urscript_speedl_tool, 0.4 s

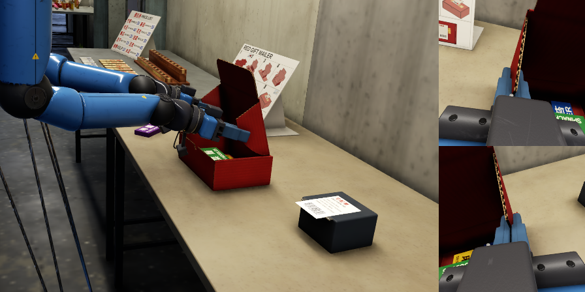R 89 361 1153, 92 29 27, 28 2 -96, 6. L 11 361 1365, 88 29 37, 39 -1 -92, 6. Base. Camera 503, 3 32 95, 100 -8 0

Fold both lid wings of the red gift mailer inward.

speedl(in_tool([0.040, -0.011, 0.023, -0.11, -0.51, 0.02]), a=5) # right
rq_move(255) # right
speedl(in_tool([0.039, 0.014, 0.024, 0.21, -0.51, -0.08]), a=5) # left
rq_move(255) # left
set_base([0.000, 0.000, 0.000])
